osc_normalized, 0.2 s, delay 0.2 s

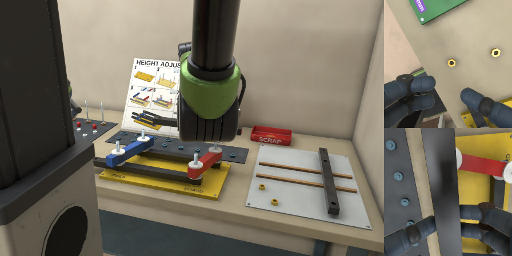R 561 -64 128, -10 0 -100, -100 1 10, 19, tips 0 -19 129, 12 18 130, -12 18 130. L 436 339 124, -6 4 -100, 85 -51 -7, 27, tips 0 22 130, 12 -22 131, -12 -22 131. Base. Camera -316 -300 496, 89 25 -38, 28 -96 2

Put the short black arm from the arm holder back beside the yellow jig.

[-0.021, 0.070, -0.012, 0.012, -0.007, 0.001, 0.92, 0.000, 0.000, 0.000, 0.000, 0.000, 0.000, 0.000, 0.000, 0.000, 0.000, 0.000, 0.000, 0.000, 0.000, 0.000, 0.57, 0.000, 0.000, 0.000, 0.000, 0.000, 0.000, 0.000, 0.000, 0.000, 0.000, 0.000, 0.000]
